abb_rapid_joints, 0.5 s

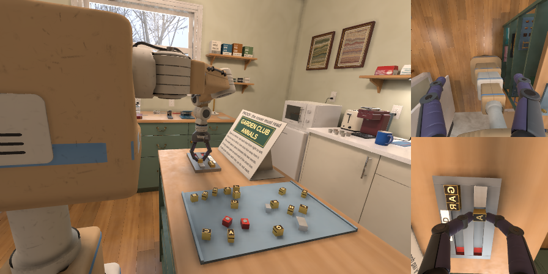R joints 90 49 -112 66 -69 8 18, 430 -478 44, 1 -1 -100, 0 100 -1, 18, tips 0 -18 145, 0 17 146. L joints 126 1 -109 81 -78 38 -102, 400 89 281, 0 0 -100, 0 -100 0, 126, tips 0 75 146, 0 -74 147. Torso joints 574. Base. Camera -433 -235 416, 92 -28 -27, -28 -96 6
T_ROB_R: MoveAbsJ [90.5,49.3,-112.3,65.9,-69.0,8.1,18.5], vmax, fine, tool0;
T_ROB_R: g_MoveTo 17.9;
T_ROB_R: Set_thumb [0.0,-17.6,145.1];
T_ROB_R: Set_index [0.0,17.0,145.6];
T_ROB_L: MoveAbsJ [125.9,1.5,-109.2,81.2,-78.2,37.6,-102.4], vmax, fine, tool0;
T_ROB_L: g_MoveTo 126.1;
T_ROB_L: Set_thumb [0.0,74.6,146.0];
T_ROB_L: Set_index [0.0,-74.1,146.5];
Set_torso [573.7];
Set_base [0.0,0.0,0.0];

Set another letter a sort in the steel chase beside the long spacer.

T_ROB_R: MoveAbsJ [89.2,49.5,-112.2,65.4,-68.1,8.6,18.0], vmax, fine, tool0;
T_ROB_R: g_MoveTo 3.0;
T_ROB_R: Set_thumb [0.0,-1.5,138.1];
T_ROB_R: Set_index [0.0,-7.0,134.6];
Set_base [0.0,-0.1,0.0];
